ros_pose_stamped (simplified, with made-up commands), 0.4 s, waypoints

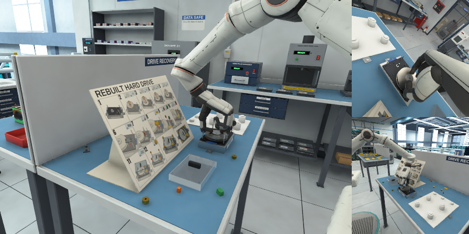R 614 -260 42, -3 -3 -100, -74 -67 4, 13, tips 25 42 155, 25 91 157, 9 62 105, -14 57 94, -30 55 85. Base. Camera 182 433 369, 66 -69 -31, -71 -70 4
pose: {position: {x: 0.6139, y: -0.2602, z: 0.0423}, orientation: {x: 0.914, y: -0.406, z: -0.008, w: 0.020}}
gripper: {position: 0.0129}
thumb: {thumb_x: 0.0245, thumb_y: 0.0421, thumb_z: 0.1548}
index: {index_x: 0.0249, index_y: 0.0910, index_z: 0.1569}
middle: {middle_x: 0.0088, middle_y: 0.0616, middle_z: 0.1052}
ring: {ring_x: -0.0140, ring_y: 0.0572, ring_z: 0.0937}
little: {little_x: -0.0302, little_y: 0.0551, little_z: 0.0845}
base: {forward: 0.0000, left: 0.0000, turn_left: 0.000}

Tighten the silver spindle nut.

gripper: {position: 0.0000}
thumb: {thumb_x: 0.0259, thumb_y: 0.0564, thumb_z: 0.1481}
index: {index_x: 0.0274, index_y: 0.0735, index_z: 0.1492}
middle: {middle_x: 0.0088, middle_y: 0.0611, middle_z: 0.1012}
ring: {ring_x: -0.0140, ring_y: 0.0572, ring_z: 0.0902}
little: {little_x: -0.0297, little_y: 0.0561, little_z: 0.0810}
base: {forward: 0.0000, left: 0.0001, turn_left: 0.000}
